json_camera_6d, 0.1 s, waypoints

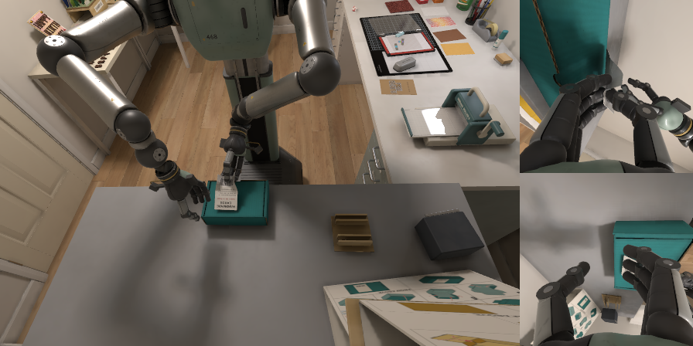R -190 106 811, 35 67 65, 7 -71 70, 50, tips 0 -35 145, 23 33 147, 0 33 146, -23 33 146. L -109 16 890, -20 96 -17, -12 -20 -97, 0, tips 0 7 143, 23 -2 145, 0 -7 147, -23 -2 145. Base. Camera 1666, -11 -56 -82
{"right": {"position": [-0.190, 0.106, 0.811], "rotation": [-0.934, 0.196, 0.297, 0.072, -0.713, 0.698], "gripper": 0.050, "thumb": [0.000, -0.035, 0.145], "index": [0.023, 0.033, 0.147], "middle": [0.000, 0.033, 0.146], "ring": [-0.023, 0.033, 0.146]}, "left": {"position": [-0.109, 0.016, 0.890], "rotation": [0.972, 0.177, -0.157, -0.121, -0.197, -0.973], "gripper": 0.000, "thumb": [0.000, 0.007, 0.143], "index": [0.023, -0.002, 0.145], "middle": [0.000, -0.007, 0.147], "ring": [-0.023, -0.002, 0.145]}, "base": [0.000, 0.000, 0.000]}

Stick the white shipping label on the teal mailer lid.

{"right": {"position": [-0.174, 0.109, 0.812], "rotation": [-0.935, 0.195, 0.297, 0.074, -0.712, 0.699], "gripper": 0.050, "thumb": [0.000, -0.035, 0.145], "index": [0.023, 0.033, 0.146], "middle": [0.000, 0.033, 0.146], "ring": [-0.023, 0.033, 0.146]}, "left": {"position": [-0.107, 0.020, 0.889], "rotation": [0.972, 0.177, -0.157, -0.122, -0.197, -0.973], "gripper": 0.000, "thumb": [0.000, 0.004, 0.141], "index": [0.023, -0.002, 0.144], "middle": [0.000, -0.001, 0.144], "ring": [-0.023, -0.003, 0.145]}, "base": [0.000, 0.000, 0.001]}
